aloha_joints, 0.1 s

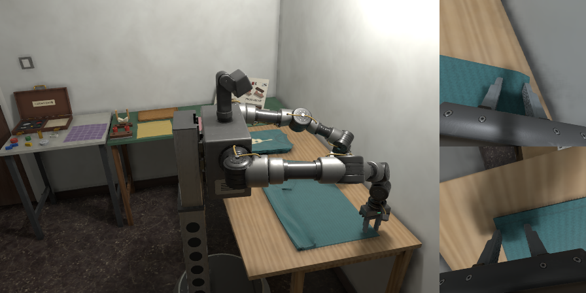R joints 94 12 -127 60 -59 21 46, 646 -220 25, 0 0 -100, -99 -10 0, 42. L joints 86 -1 -130 36 -72 -4 18, 712 280 28, 25 51 -82, 90 -44 0, 38. Torso joints 694. Base. Camera -64 -1235 1044, 6 87 -48, 100 -9 -4
[1.501, -0.026, -2.275, 0.628, -1.255, -0.074, 0.311, 0.34, 1.639, 0.216, -2.217, 1.045, -1.037, 0.362, 0.803, 0.38, 0.694, 0.000, 0.000, 0.000]

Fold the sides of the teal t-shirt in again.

[1.485, -0.036, -2.282, 0.601, -1.246, -0.069, 0.303, 0.34, 1.628, 0.216, -2.218, 1.041, -1.030, 0.355, 0.802, 0.38, 0.694, 0.000, 0.000, 0.000]
